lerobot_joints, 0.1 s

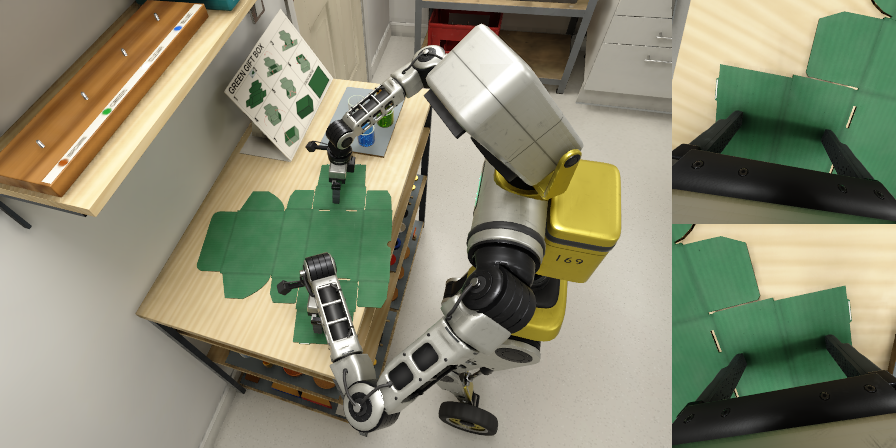R joints 80 41 -101 88 77 -66 39, 507 -201 866, 15 3 -99, 21 -98 0, 110. L joints 44 42 -58 109 51 -95 66, 424 189 866, 14 3 -99, 20 -98 0, 110. Torso joints 449. Base. Camera 120 565 1892, 28 -50 -82, -94 -31 -13
{"right_j1.pos": 80.2, "right_j2.pos": 41.0, "right_j3.pos": -100.5, "right_j4.pos": 88.4, "right_j5.pos": 77.2, "right_j6.pos": -66.3, "right_j7.pos": 39.3, "right_grip.pos": 100, "left_j1.pos": 43.7, "left_j2.pos": 41.8, "left_j3.pos": -57.6, "left_j4.pos": 109.0, "left_j5.pos": 50.9, "left_j6.pos": -94.9, "left_j7.pos": 65.8, "left_grip.pos": 100, "t1.pos": 449.3, "forward.pos": 0.0, "left.pos": 0.0, "turn_left.pos": 0.0}

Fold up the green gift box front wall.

{"right_j1.pos": 79.5, "right_j2.pos": 43.7, "right_j3.pos": -101.0, "right_j4.pos": 94.8, "right_j5.pos": 74.4, "right_j6.pos": -67.4, "right_j7.pos": 48.5, "right_grip.pos": 100, "left_j1.pos": 44.4, "left_j2.pos": 42.1, "left_j3.pos": -58.1, "left_j4.pos": 106.7, "left_j5.pos": 51.6, "left_j6.pos": -92.7, "left_j7.pos": 59.3, "left_grip.pos": 100, "t1.pos": 448.5, "forward.pos": 0.0, "left.pos": 0.0, "turn_left.pos": 0.0}
